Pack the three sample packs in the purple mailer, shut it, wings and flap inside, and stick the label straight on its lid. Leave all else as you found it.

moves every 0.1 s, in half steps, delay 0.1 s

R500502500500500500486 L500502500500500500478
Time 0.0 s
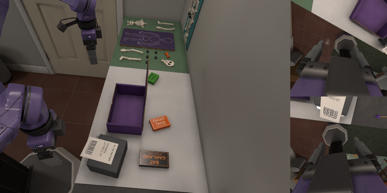C551 R441628301500600500524500403094e426557221 L451615397500600500524500403094e373559428

R503488484 L513506511500514500500
R510466460 L535510526500534500500
R518442433e468530432 L554516543500554500500
R523424411e471554414 L567518554500568500500
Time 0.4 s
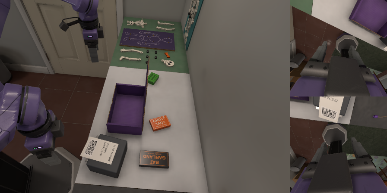C551 R442626300500600500525500403080e425557219 L453615399500600500519500402072e374559428

R523420407e474564418 L575520558500574500500
R523428415e482560433 L577520560500576500500
R515446437e486544455 L577522560500578498500
R510468462 L577522562500578498500
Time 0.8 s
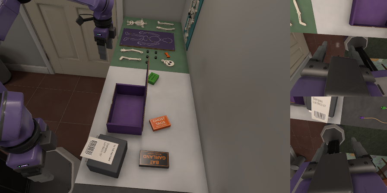C551 R445613285500600501525501403080e421565206 L465618408499600500478500403072e383565429

L577522562500578498500
L577522562502578498500
L577520560502578498500
L577520560502578498500
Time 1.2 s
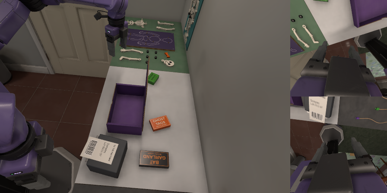C551 R446610282500600500525500403080e420569203 L477621417500600500440499420072e392571427

L575520558500574498500
L571518554500570498500
L554516543500554498500
L535510526502534498500
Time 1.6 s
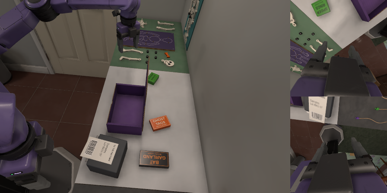C551 R446610282500600500524500403080e420569203 L488623426500600499414499448072e403578422

hold
hold
hold
hold
